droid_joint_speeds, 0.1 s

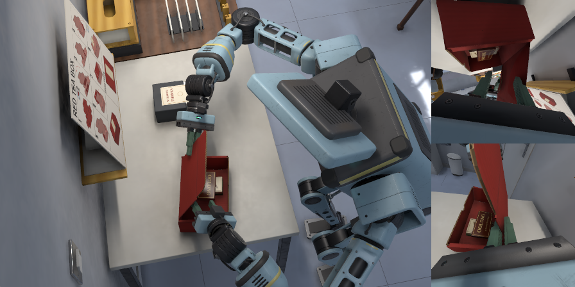R joints 118 52 -80 109 -70 36 -56, 559 -82 956, 28 84 -46, 89 -5 46, 7. L joints 97 48 -54 108 102 -53 -58, 554 95 947, 23 -85 -48, 89 -1 46, 47. Torso joints 305. Base. Camera 566 789 2468, -5 -51 -86, -98 17 -5

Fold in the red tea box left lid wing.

[-0.13, 0.31, -0.31, 0.67, -1.52, -0.90, 0.40, 1.00, -0.52, 0.30, 0.05, 0.59, -0.70, 0.78, -0.46, 0.57, 0.000, 0.000, 0.000, 0.00]
